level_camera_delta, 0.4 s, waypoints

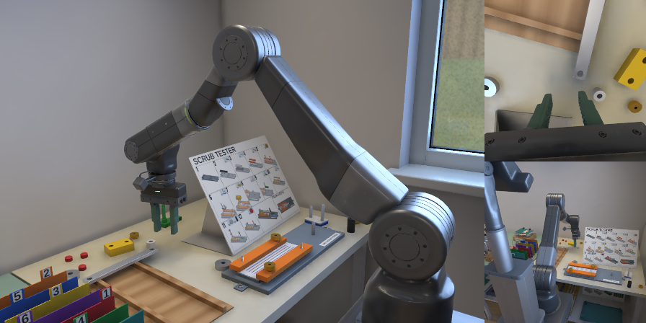R -204 429 1039, 1 100 0, -93 1 36, 39. Base. Camera 508, 0 24 97, 100 1 0

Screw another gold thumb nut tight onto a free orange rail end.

R412524588500443501500 B500500500
